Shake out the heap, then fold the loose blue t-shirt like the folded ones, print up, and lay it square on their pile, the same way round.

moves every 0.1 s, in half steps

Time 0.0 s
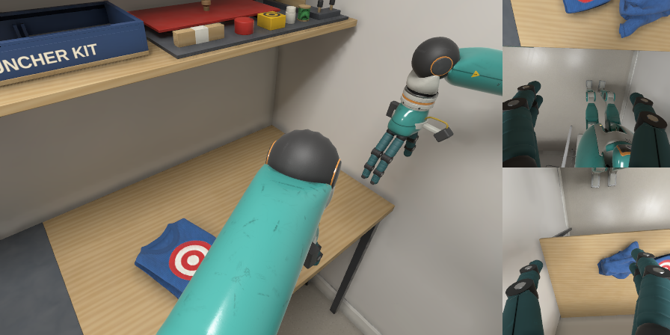C540 R582602383500600500421500439126t500425646i512574647m488574647e654557368 L516605310500600500579500561126t500575645i512426647m488426647e490559241

hold
B502502498
B508506493
B516512486
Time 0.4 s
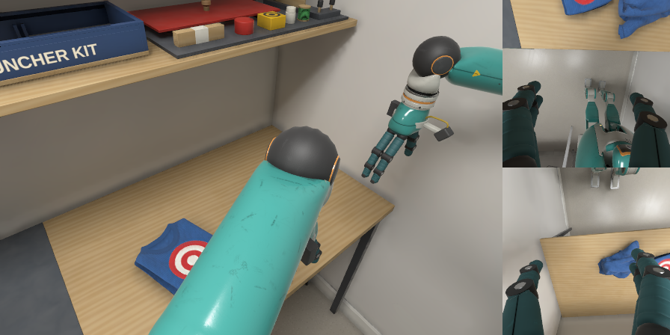C540 R583601384499600500420500440126t500425646i512574647m488574647e653557368 L515604312500600500580500560126t500575645i512426647m488426647e488559242

B524518479
B532523473
B538527468
B542530464
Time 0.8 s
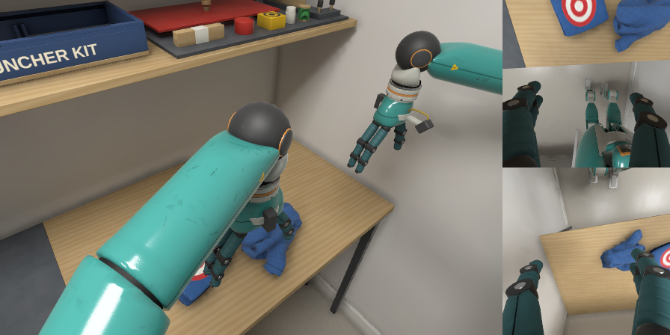C540 R577602392499600500415500447126t500425646i512574647m488574647e647557369 L503605326500600500585500553126t500575645i512426647m488426647e473559257

B545532461
B547533459
B547533459
B546533460
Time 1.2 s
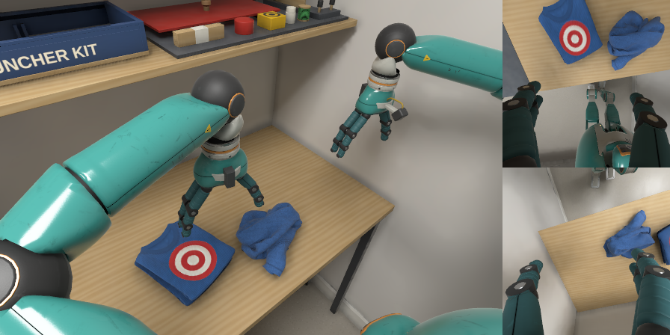C540 R571602404500600500409500458126t500425646i512574647m488574647e639557372 L490605348500600500591500542126t500575645i512426647m488426647e452559282

B543531462
B539528466
B534524471
B527520476
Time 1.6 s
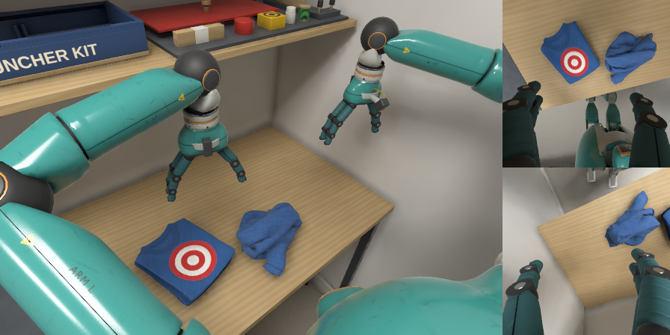C540 R567602414500600500406500467126t500425646i512574647m488574647e631557376 L481605366500600499594500533126t500575645i512426647m488426647e436559306

B520515482
B512509489
hold
hold
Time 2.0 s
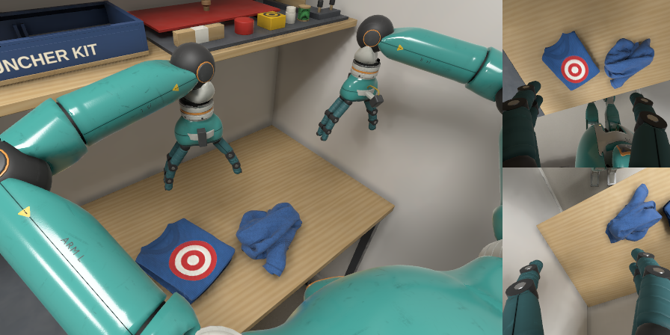C540 R567602417500600500405500469126t500425646i512574647m488574647e629557377 L479605371500600499595500530126t500575645i512426647m488426647e431559315

hold
hold
hold
hold
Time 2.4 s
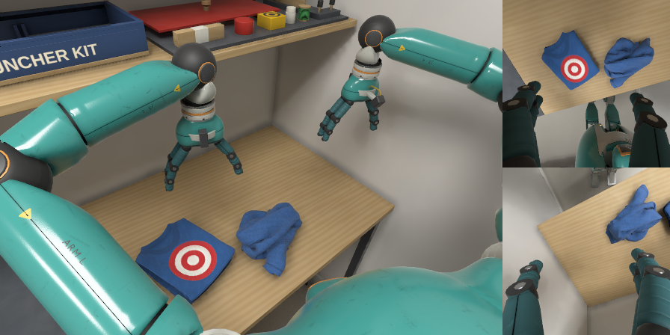C540 R567602417500600500405500469126t500425646i512574647m488574647e629557377 L479605371500600499595500530126t500575645i512426647m488426647e431559314

hold
R500502500t500501500i500499500m500499500 L504500499t500499500i500501500m500501500
R488510502500496500500t500509500i500491500m500491500 L516510501500492500500t500491500i500509500m500509500
R475524506500492500500t500512500i500488500m500488500 L534520501500484500500t500488500i500512500m500512500
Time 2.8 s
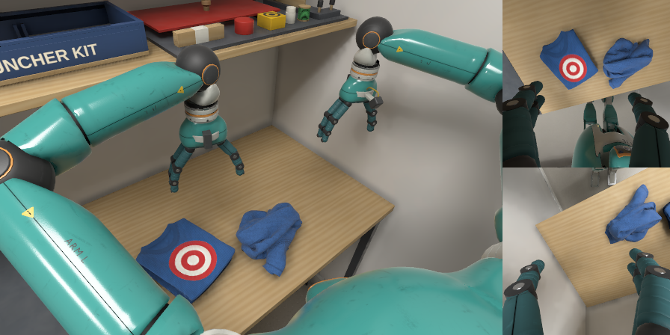C540 R565603417500600500405500467120t500430646i512568647m488568647e628557378 L482606371500600500594500534121t500570646i512432647m488432647e432559315

R462538510500488500500t500511500i500489500m500489500 L553534500500476500500t500489500i500511500m500511500
R454550511500486500500t500508499i500490499m500490499 L567544500500470500500t500492500i500511500m500511500
R450556508500484500500t500507500i500489500m500489500 L571550501500468500500t500493500i500511500m500511500
R452560509500482500500t500506500i500489500m500489500 L569554501500466500500t500494500i500511500m500511500
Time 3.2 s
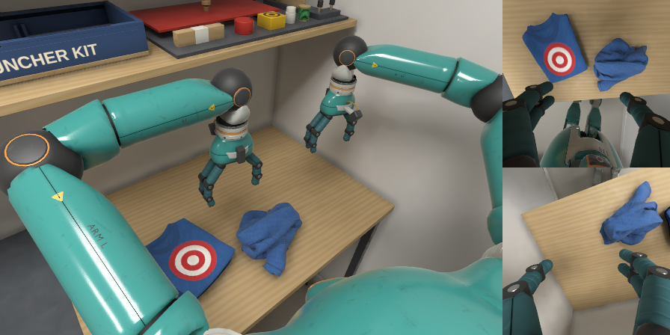C540 R555614419500600500410500457095t500442646i512554647m488554647e621561382 L496616371500600499584500554096t500559646i512446647m488446647e437560322

R454562507500482500500t500506500i500488500m500488500 L565558500500466500500t500494500i500511500m500511500
R455564505500484500500t500507500i500489500m500489500 L562560502502466500500t500494500i500511500m500511500e536508538
R459564504500484500500t500508500i500489500m500489500 L560564503502466500500t500493500i500511500m500511500e536512538
R461564504502482502500t500508500i500488500m500488500 L556566505500466498500t500492500i500511500m500511500e538516539
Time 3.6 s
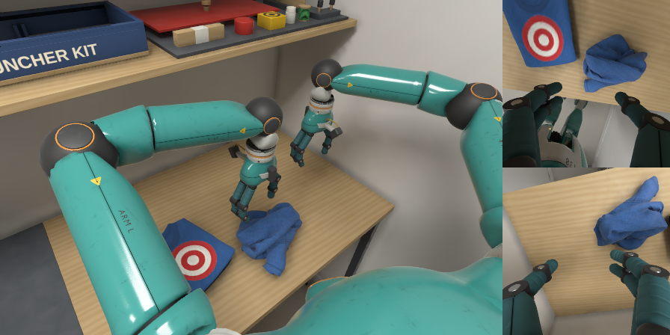C540 R546628420500600500416500446074t500450646i512541647m488541647e612568385 L510629371500600500568500574076t500551646i512458647m488458647e445562331

R464570500500482502500t500509500i500489500m500489500 L552570504500466498500t500491500i500505500m500505500
R465566501500484500500t500509500i500495500m500495500 L549566508502468500500t500491500i500505500m500505500
R468570497500486500500t500509500i500496500m500496500 L546572505500474500500t500491500i500504500m500504500
R470574495500490500500t500511500 L543576507500478498500t500491500
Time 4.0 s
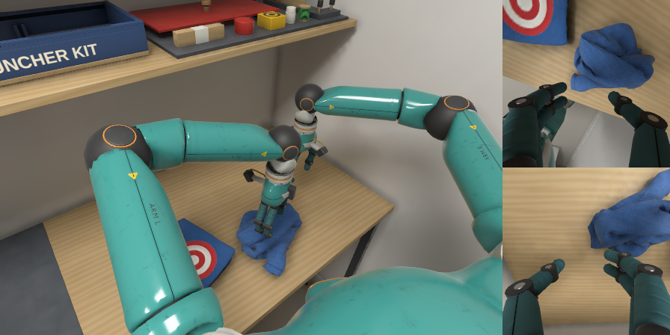C540 R539643420500600500423500436056t500460646i512533647m488533647e606576388 L520645372500600499550501587059t500540646i512464647m488464647e453568340

R474578496502492500500t500506499i500492499m500492499 L539582508500480498500t500493499i500507499m500507499
R476578496502490502500t500502500i500499500m500499500 L535584508500482500500t500498500i500501500m500501500
R481564495500492502500t500507499i500495499m500495499 L530570505502486500500t500499500
R486546496500496500500t500502500i500502500m500502500 L520550503502490500500
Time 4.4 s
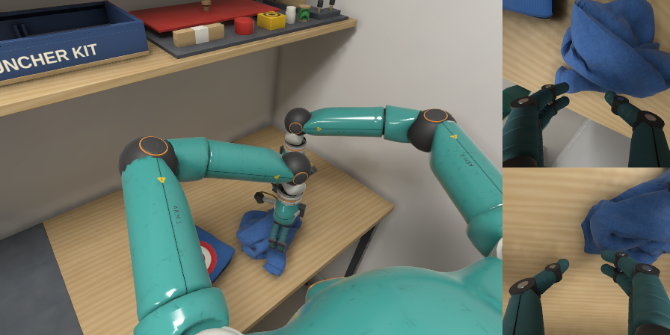C540 R534658419500600500427500432044t500468645i512529646m488529646e601584389 L528661374500600500539500592052t500536646i512467647m488467647e461578346

R494524497i500502500m500502500 L508526501
R498508498500498500500 L502510500500498500500
hold
hold
hold
